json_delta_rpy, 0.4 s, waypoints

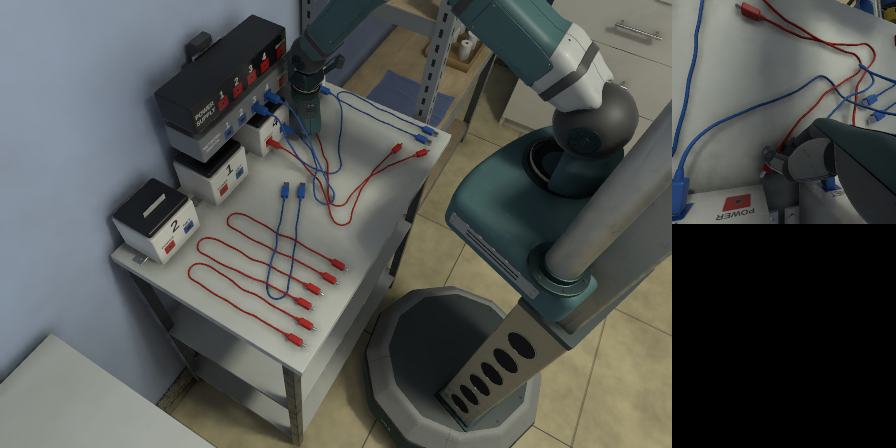R 606 153 11, 63 -18 -75, -69 30 -66, 0, tips 45 54 115, 20 46 120, 5 40 64. Base. Camera -109 656 841, 42 -38 -82, -61 -79 5

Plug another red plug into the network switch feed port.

{"arm": {"position": {"x": 0.7, "y": 0.8, "z": -1.5}, "rotation": {"roll": 0.0, "pitch": -0.1, "yaw": 0.0}, "thumb": {"thumb_x": -15.7, "thumb_y": 0.6, "thumb_z": 1.7}, "index": {"index_x": 1.0, "index_y": -0.2, "index_z": -0.9}, "middle": {"middle_x": 0.0, "middle_y": -0.5, "middle_z": 0.4}}, "base": {"forward": 0.1, "left": 0.0, "turn_left": 0.0}}
